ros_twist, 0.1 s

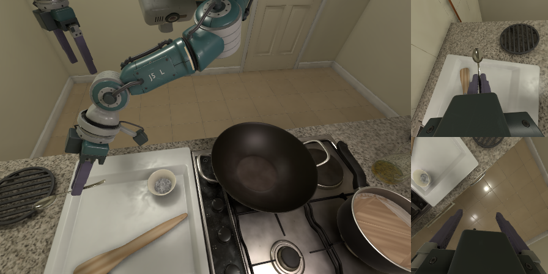R 345 -94 289, 0 0 -100, 0 -100 0, 80. L 563 149 188, 59 -14 -80, -45 -88 -17, 6. Camera 562 460 575, -54 -34 -77, -57 82 4

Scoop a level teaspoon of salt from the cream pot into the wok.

right_twist: {linear: {x: 0.000, y: 0.000, z: 0.000}, angular: {x: 0.00, y: 0.00, z: 0.00}}
right_gripper: {position: 0.080}
left_twist: {linear: {x: 0.000, y: 0.000, z: 0.000}, angular: {x: 0.00, y: 0.00, z: 0.00}}
left_gripper: {position: 0.000}
